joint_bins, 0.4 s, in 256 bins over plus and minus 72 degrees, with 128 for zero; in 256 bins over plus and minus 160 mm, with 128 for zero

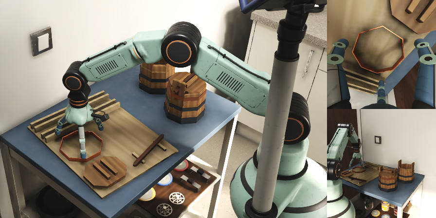R joints -28 51 68 -4 56 -54, 553 294 61, 0 0 -100, 12 99 0, 142, tips 0 -85 145, 73 42 145, -73 42 145. Torso joints 303. Base. Camera -325 1044 1079, 47 -64 -61, -77 -63 7

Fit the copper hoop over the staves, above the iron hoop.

128 130 127 128 127 128 255 128 128 128 128 128 128 128 128 128 128 128 128 128
